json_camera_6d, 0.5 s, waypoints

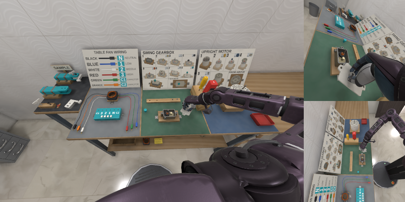R 209 48 611, -1 64 77, -79 -48 39, 9, tips 13 27 104, 18 49 105, 3 49 107, -10 42 102, -23 44 92. Base. Head -17 52. Camera 1450, 0 -61 -79
{"arm": {"position": [0.209, 0.048, 0.611], "rotation": [-0.619, 0.598, -0.509, -0.785, -0.483, 0.388], "gripper": 0.009, "thumb": [0.013, 0.027, 0.104], "index": [0.018, 0.049, 0.105], "middle": [0.003, 0.049, 0.107], "ring": [-0.010, 0.042, 0.102], "little": [-0.023, 0.044, 0.092]}, "base": [0.000, 0.000, 0.000], "head": [-0.297, 0.909]}

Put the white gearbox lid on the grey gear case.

{"arm": {"position": [0.149, 0.044, 0.615], "rotation": [-0.906, 0.310, -0.286, -0.421, -0.715, 0.558], "gripper": 0.000, "thumb": [0.013, 0.036, 0.102], "index": [0.017, 0.045, 0.105], "middle": [0.003, 0.044, 0.105], "ring": [-0.010, 0.042, 0.102], "little": [-0.023, 0.044, 0.092]}, "base": [0.000, 0.000, 0.000], "head": [-0.296, 0.909]}
